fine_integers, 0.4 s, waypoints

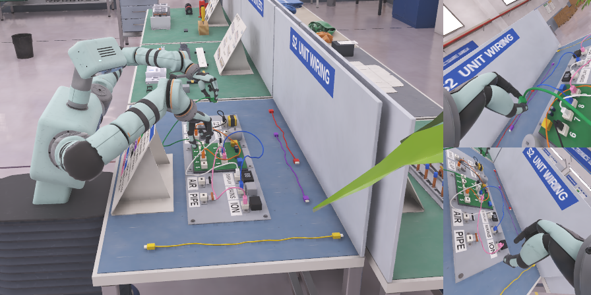R 483 -252 1054, 4 2 -100, 82 57 4, 19, tips 13 17 105, 13 61 105, 5 36 62. L 556 258 1006, 29 -30 -91, -79 45 -41, 5, tips 12 -27 104, 13 -50 106, 5 -38 53. Base. Camera 424 -1607 1660, 8 91 -42, 100 -9 -2
48302,-25159,105438,14391,27633,539,1884,1272,1734,10479,1300,6111,10520,536,3644,6224,55607,25845,100563,-14557,25882,-6335,452,1234,-2680,10446,1341,-4997,10608,534,-3786,5273,0,0,0

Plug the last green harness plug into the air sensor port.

48291,-25159,105439,14389,27640,552,1855,1286,1737,10483,1294,6116,10528,534,3653,6163,54486,13898,102563,-9204,29051,-8532,0,1385,-3975,10053,1532,-3684,10171,530,-3806,5326,-6,-37,6
